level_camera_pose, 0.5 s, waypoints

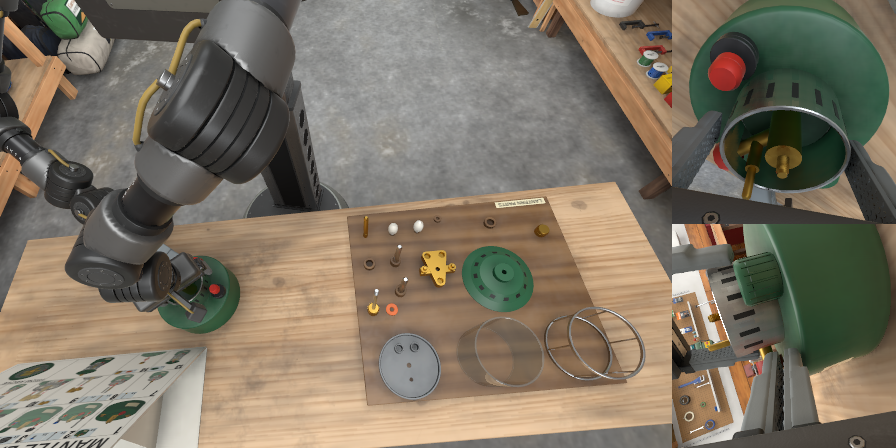R -394 650 251, 82 30 -50, -25 95 16, 3. L -352 631 185, -18 96 21, -78 -1 -63, 93. Base. Camera 735, -6 89 45, 100 6 0
R401662313582530450475595516003 L412658296482596521422499437093 B500500500

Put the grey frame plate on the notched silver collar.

R401663312581531450474595516007 L425646292484597519443506418093
